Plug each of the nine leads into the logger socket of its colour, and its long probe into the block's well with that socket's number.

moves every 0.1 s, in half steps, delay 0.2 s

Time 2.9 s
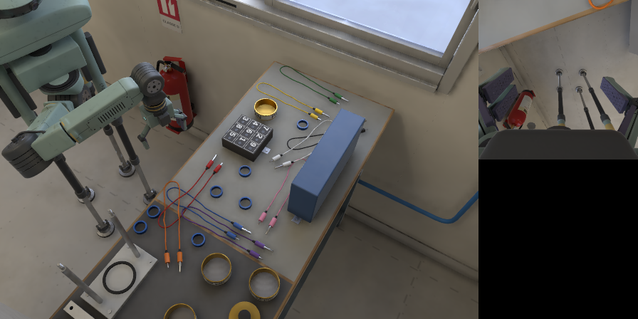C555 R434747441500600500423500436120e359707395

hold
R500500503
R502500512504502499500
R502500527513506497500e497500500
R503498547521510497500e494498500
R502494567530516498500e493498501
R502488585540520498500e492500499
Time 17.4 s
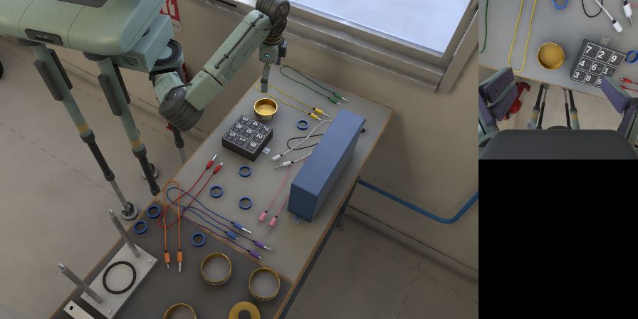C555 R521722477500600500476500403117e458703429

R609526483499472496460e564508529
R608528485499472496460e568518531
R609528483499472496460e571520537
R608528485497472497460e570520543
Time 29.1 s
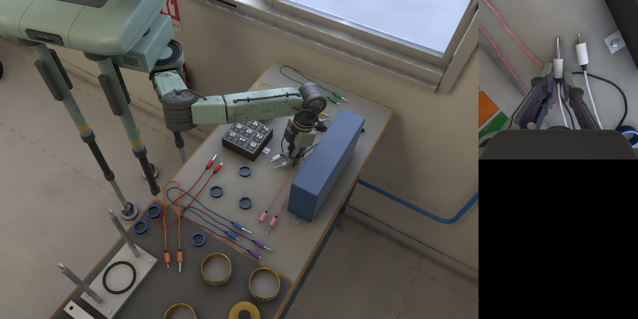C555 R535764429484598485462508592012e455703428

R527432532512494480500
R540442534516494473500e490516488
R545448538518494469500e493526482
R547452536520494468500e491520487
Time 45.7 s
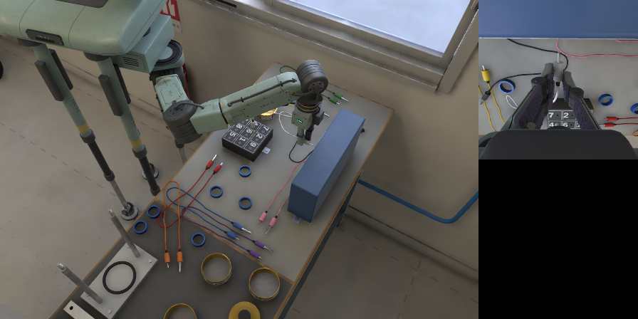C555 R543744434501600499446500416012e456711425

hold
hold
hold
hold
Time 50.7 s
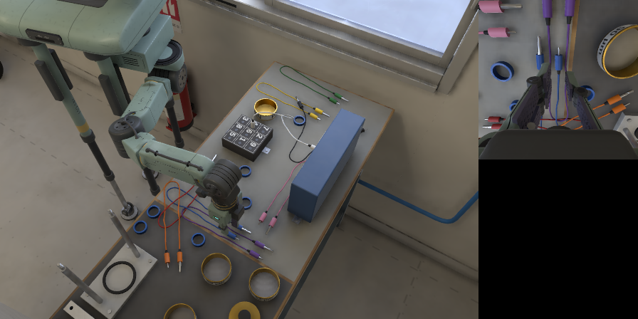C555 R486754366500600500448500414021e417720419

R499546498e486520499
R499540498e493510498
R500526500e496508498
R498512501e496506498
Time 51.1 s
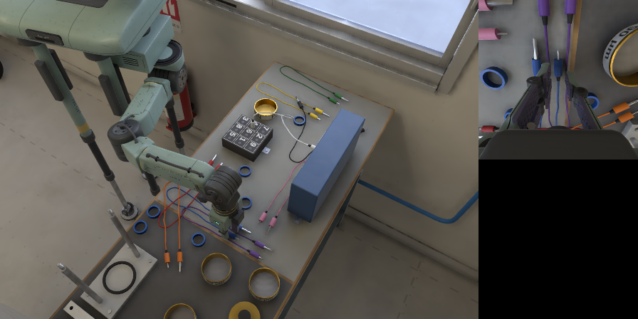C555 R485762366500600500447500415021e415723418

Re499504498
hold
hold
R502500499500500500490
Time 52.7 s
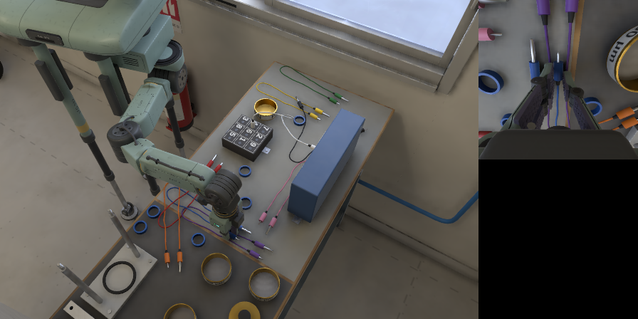C555 R485764366500600500447500415013e414725418

R494396505e520442514
R498388504498500494500e516446515
R505390506495502485500e507452518
R511388507494502474500e494460518
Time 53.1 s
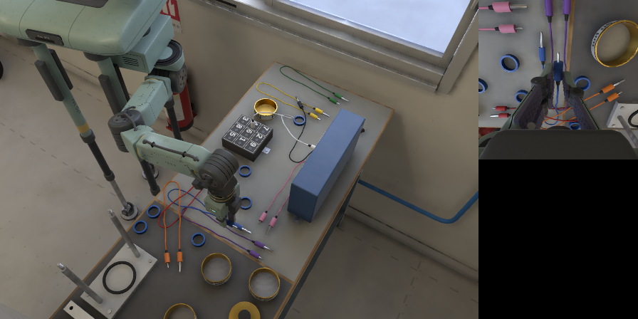C555 R484743367501600500447501415013e418715420

R516392507493500467500
R522392507493500464500
R525392508491500465500e502488506
R525394508491500465500e508496501
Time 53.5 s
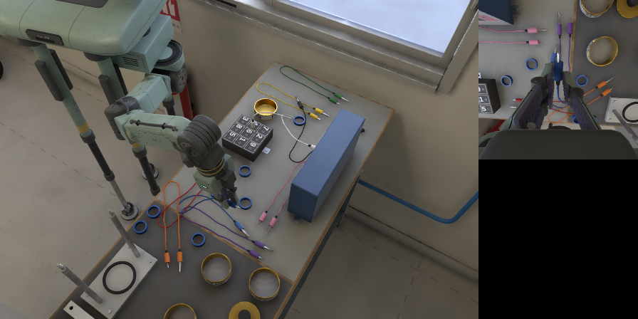C555 R487718369521598495448507415013e418706424

R526394509492500462500e508494501
R531400518491500465500e510492502
R541410533494500471500e515494503
R555450555497500484500e507498502
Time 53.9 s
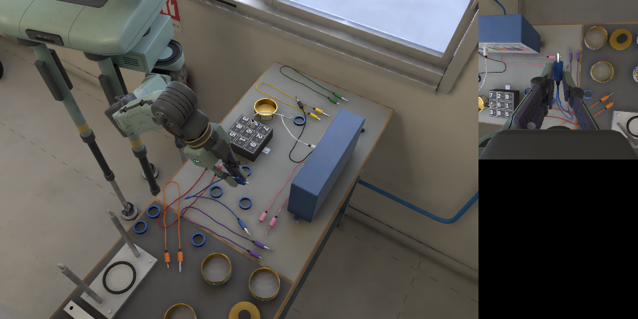C555 R492695371546588490450516415013e419703425

R565488576e502504499
R567510585500500503500e507506496
R567516585501500504500e517504496
R568518586504500505500e524500498
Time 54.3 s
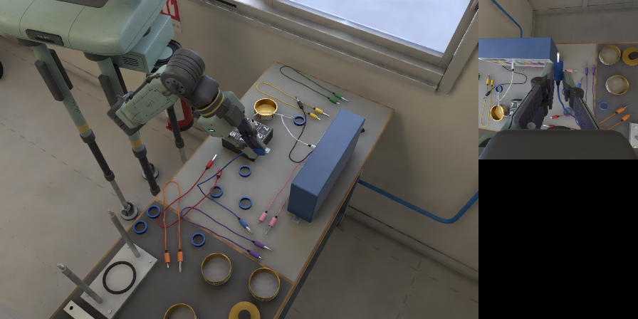C555 R505686384554583487452518414013e421702425

R568520586504500505500e528494499
R567520588502500506500e534492503
R565522586501500507500e539490503
R562534579503500510500e545492504
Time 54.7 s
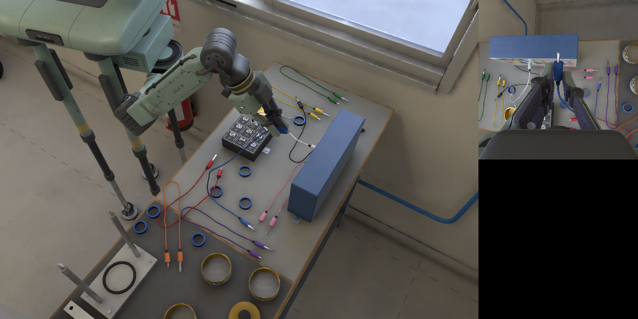C555 R521690406550586488451517415013e427702425

R556552575506500516500e549496503
R547572565507500523500e552502503
R541584557506498526500e554506501
R537588553508500528500e557512502
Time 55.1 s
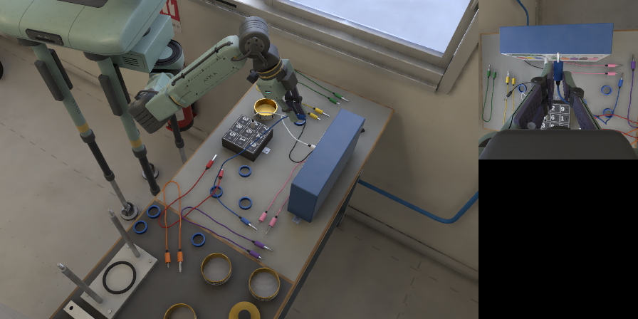C555 R534701422539592491448513415013e438701426

R537590553507500530500e562514505
R537590553506500529500e566516507
R534588550506500529500e567520508
R529592543508500528500e565526508
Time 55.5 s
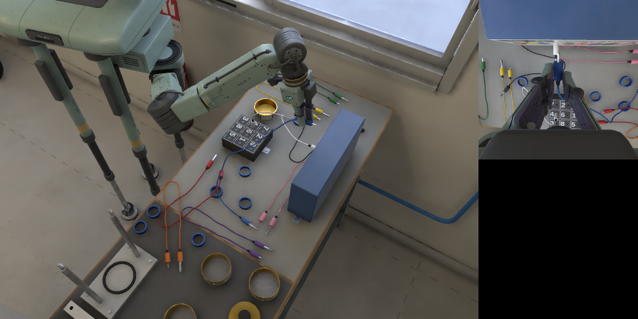C555 R542721434518598495446506416013e451703427

R527594532508500528500e559532508
R528582511504500517500e544534502
R526562494e524528498
R515532490
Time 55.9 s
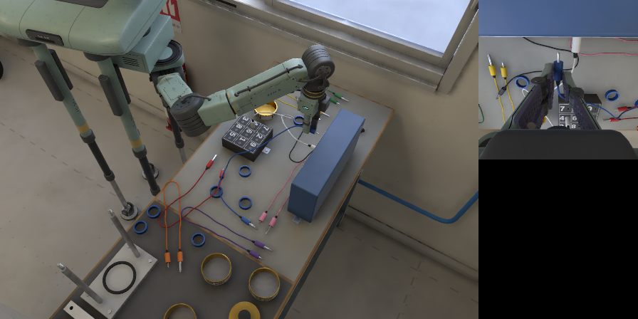C555 R547739441500600500446500416013e462708428

hold
hold
hold
hold
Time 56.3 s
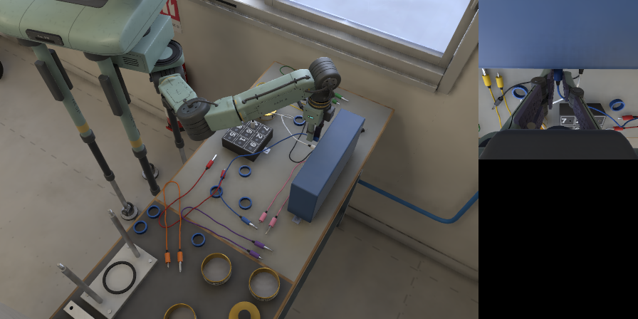C555 R550745439500600500446500416013e465712428

hold
hold
R499498498
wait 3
R504502499
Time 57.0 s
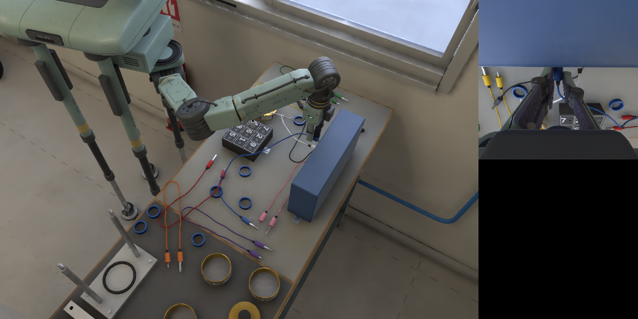C555 R550745439500600500446500416013e465712428

R509504495
R512502492
R512500492
R515500490499500498500
R518500487
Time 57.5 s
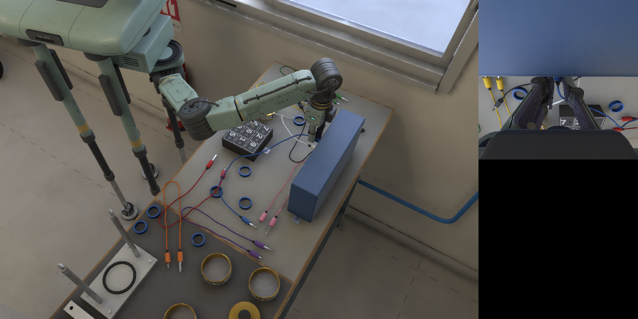C555 R552745438500600500446500416013e466712428

R520500486499500496500
R521502485498500494500
R517500489
R515502490
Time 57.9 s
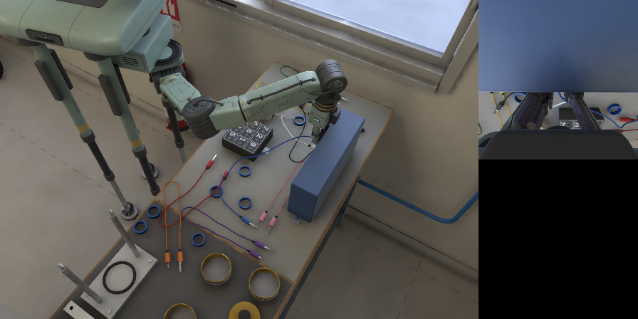C555 R554745436500600500446500416013e469713429

R507502496497502497500
R500502500499502498500
R498500501
hold
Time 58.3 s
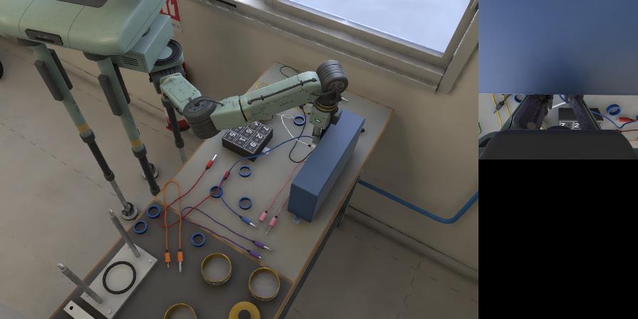C555 R554745436499600500447500415013e469713429

hold
R500500500500502500500
R500500500500502500510
R498500501500500500508
hold
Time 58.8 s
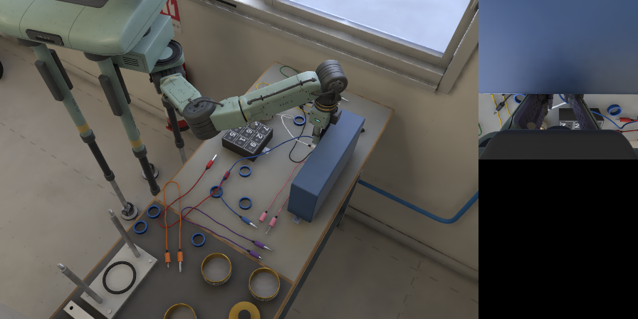C555 R554745436500600500446500416013e469713429

R500500500
R500496500
R500476500
R495454497e499472511
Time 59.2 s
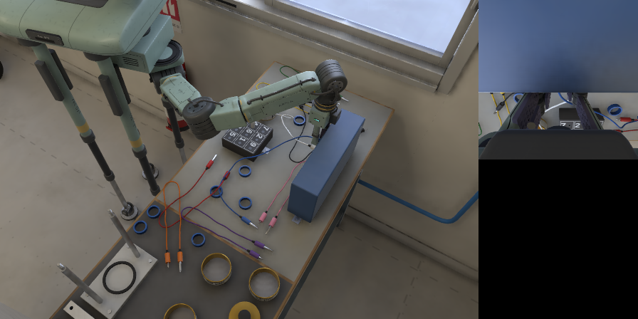C555 R554745436500600500446500416021e469713429

R465446480499502498500e467468499
R432454461e438476482
R418476441499502496500
R421498428499502496500
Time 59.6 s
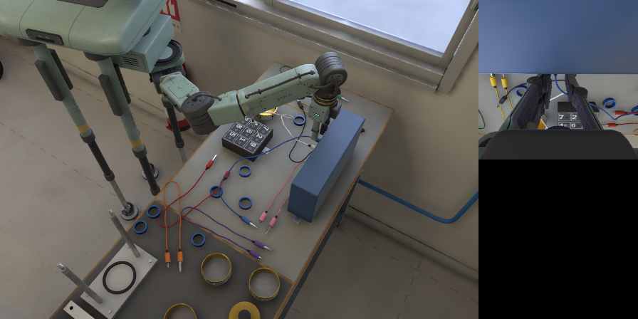C555 R549736433500600499445499416021e462707428

R423512419497504497500
R426514419e424514478
R423516419499502498500e422512482
R425514422497502497500e427516486
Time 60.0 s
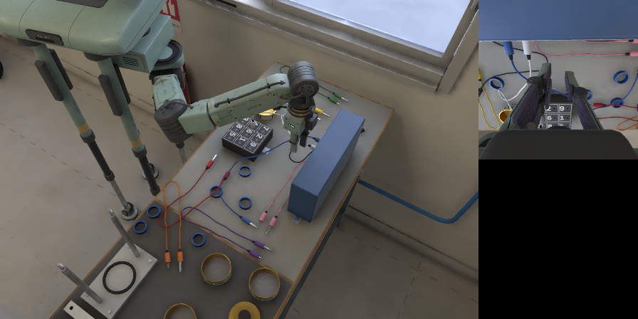C555 R534735420503600498444500417021e449710423

R426514419497504497500e427514491
R426514419497504497500e426494503
R427514420497502497500e430494504
R425516422497502497500e439508502
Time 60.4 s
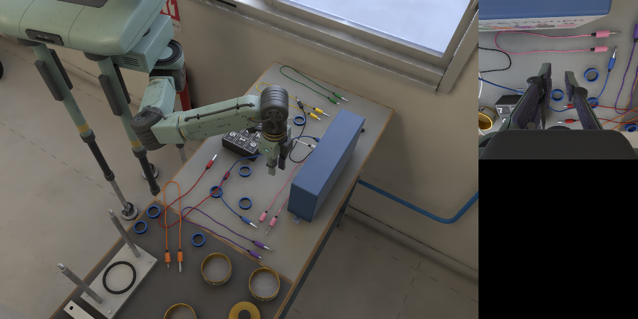C555 R515739400506600496442500419021e428712420

R428524422497504497500e445520500
R433536428497504497500e449528499
R461554457e461534497
R484568485497500500500e474536494
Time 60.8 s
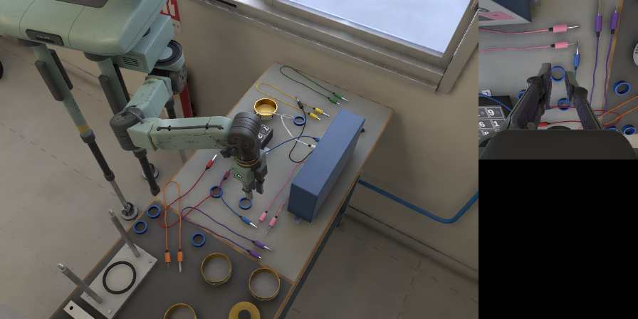C555 R499743383509599494440501420021e416715420

R500548497497500500500
hold
hold
hold
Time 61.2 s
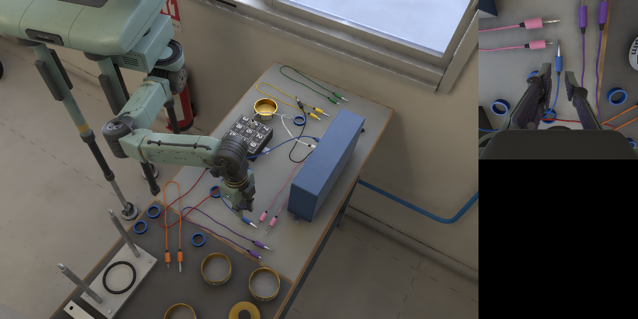C555 R496754379510599493440500420021e412721419

R498524501500502500500
R498546501
R497552500
R500542500
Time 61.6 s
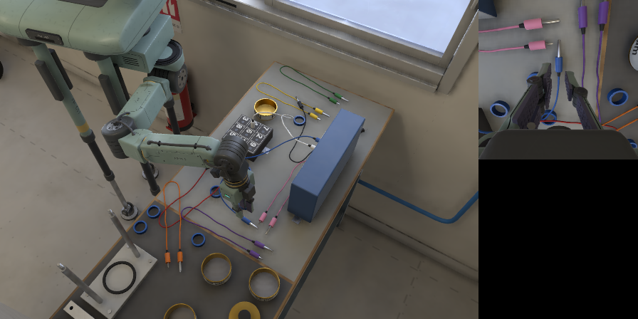C555 R496757379510599493439500421021e411724419

R500526500500502500500e493508501
R500512500
R500504500
R500502500
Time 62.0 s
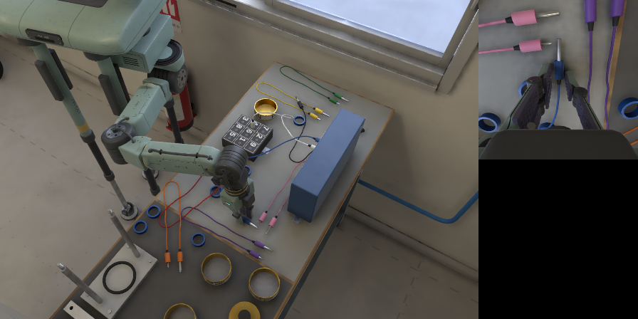C555 R496765379510599493439500421021e410726419

R500502500500500500479
hold
hold
hold
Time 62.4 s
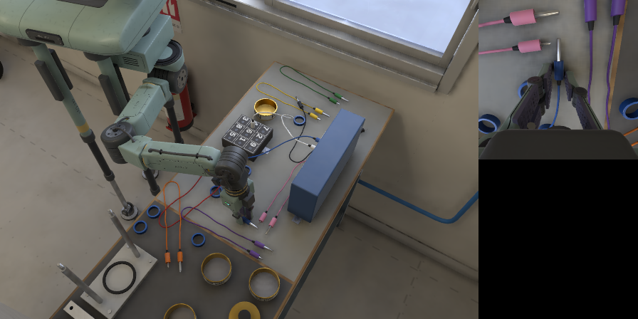C555 R496765379510599493438500421017e409726419

hold
hold
hold
hold
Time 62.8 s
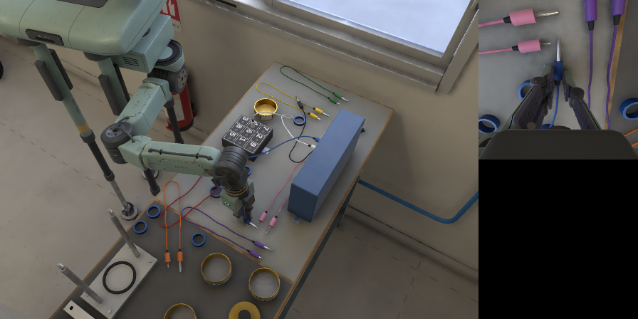C555 R496765379510599493438500421013e409726419

hold
hold
Re503508497
Re508524494
Re509536492
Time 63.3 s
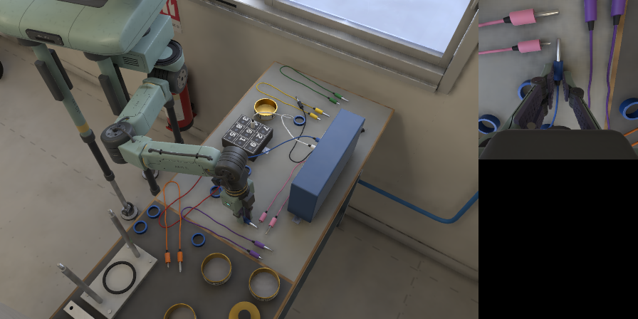C555 R496765379510599492438500421013e410727419

R500494500e512536492
R498464501e516516494
R497434503502502499500e513484500
R495414504508512491500e510464502
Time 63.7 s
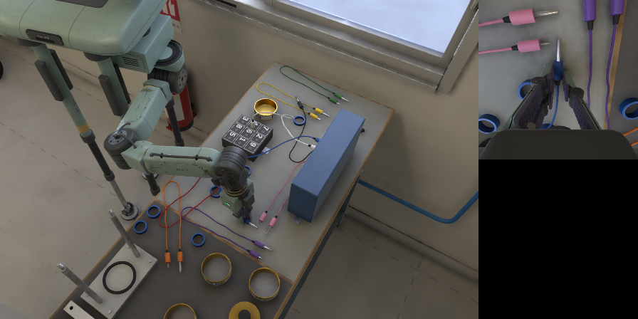C555 R496764379510599493438500421013e411733418

R497404505514522486500e507462505
R500402506517526483500e508462506
R501402507518526482500e512460505
R501402510518528482500e511460507
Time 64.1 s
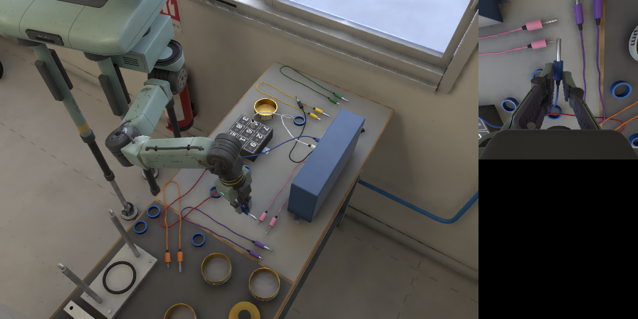C555 R495747380515599497432508427013e413727418

R502404512520528483500e512460508
R506406513521526485500e521460509
R509406516522526486500e525458510
R511406519522526486500e528456511
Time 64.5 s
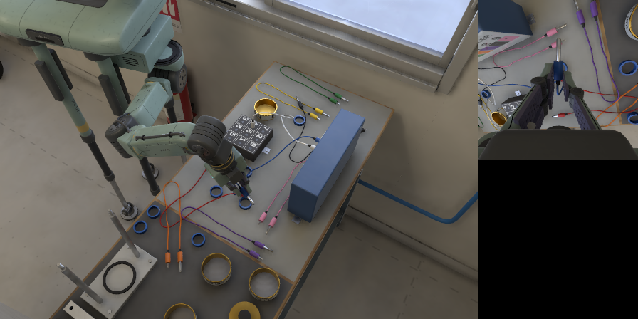C555 R495726382529596506421527445013e416719419

R514408525522524486500e522458513
R524416540524524488500
R534428552527524488500
R543446566527524488500
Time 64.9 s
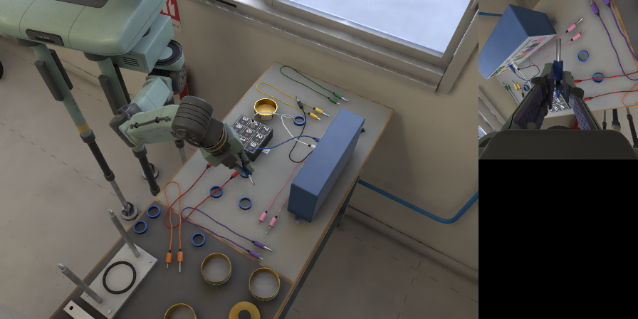C555 R497705386541590516416544467013e421709422

R545462572527524488500e492504499
R548468578528522489500e493506498
R549472579529520491500e499512496
R550480581531520490500e492516494
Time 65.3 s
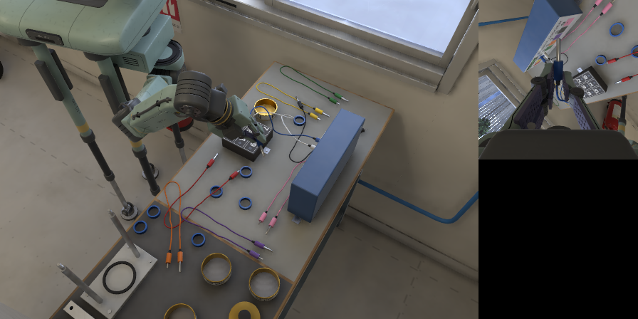C555 R506692400552582524417555492013e423706423

R549486585532520491500
R543494587532518491500
R542504590532518491500e481534490
R538512588535518491500e478536490
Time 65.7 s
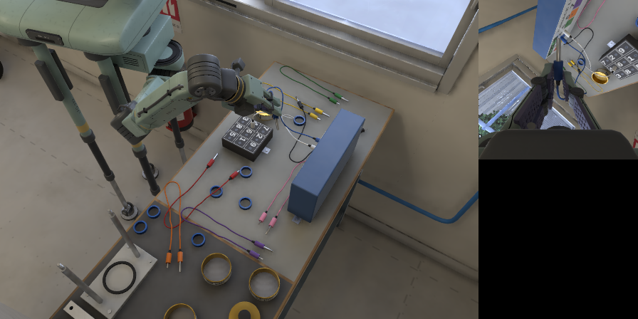C555 R518687420562571533422559521013e421710421

R531518589536516493500e477538491
R519528587535514494500e469542492
R500538584535514494500
R469546566535514494500
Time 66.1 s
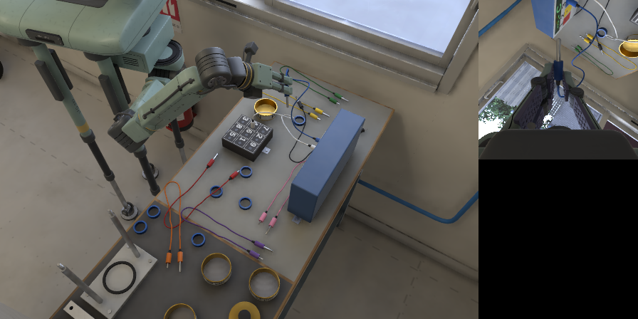C555 R525689437570560540428556542013e418716420

R441552545536512496500
R426552527536510496500
R420552521537508497500e413598524
R418552518537508497500e415604536
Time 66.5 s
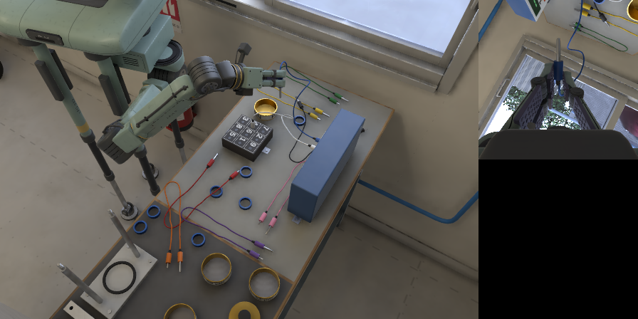C555 R519698452576546546436545562013e405730420

R418554515536506499500e423608545
R421558515536506499500e427612557
R428562514536504499500e438614566
R444574511537502500500e452614573
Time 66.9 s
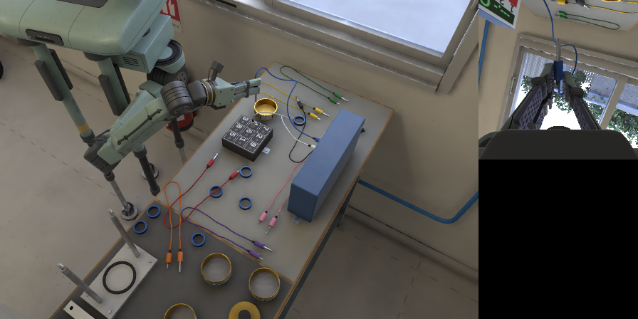C555 R502709456581530551442527577013e386753427

R461584510534500500500e479624573
R481596508521500500500e520642567
R502596509510500502500e550630555
R524580516e537582540
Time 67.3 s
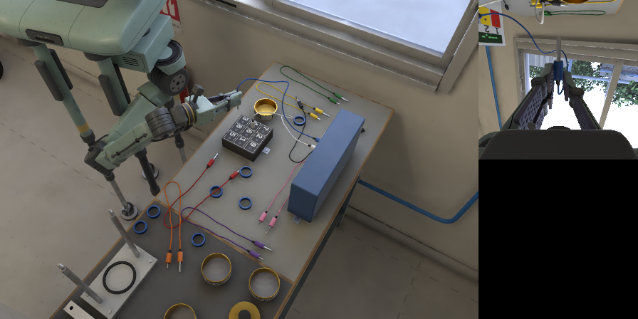C555 R489725458583514555444505583013e376779443

R534552521e516532518
R520526514
R507508505
hold
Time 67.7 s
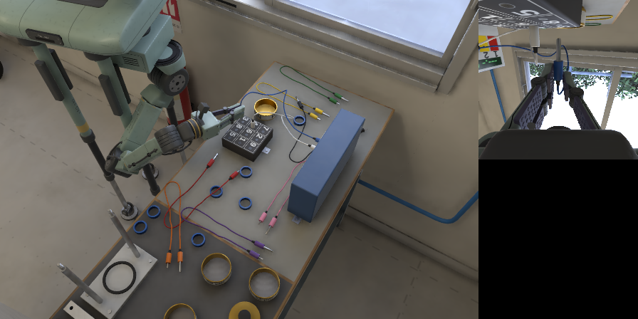C555 R493741462582511556444501583013e384799452

hold
hold
hold
hold
